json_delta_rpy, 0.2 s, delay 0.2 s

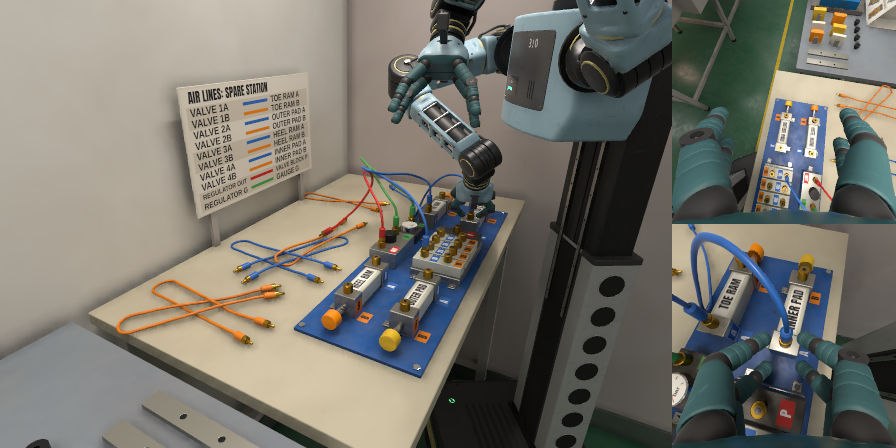R 166 -88 98, -19 -63 -75, -97 26 2, 26, tips 18 -21 131, 19 21 131, -19 21 131, -19 -21 131. L 346 203 386, 22 60 -77, 94 -35 0, 112, tips 19 66 131, 19 -66 131, -19 -66 131, -19 66 131. Base. Camera 506 910 495, 1 -92 -40, -100 -1 -2

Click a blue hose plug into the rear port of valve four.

{"right": {"position": {"x": 11.7, "y": -8.4, "z": 45.4}, "rotation": {"roll": -0.3, "pitch": -0.5, "yaw": 0.0}, "grip": 0.24}}
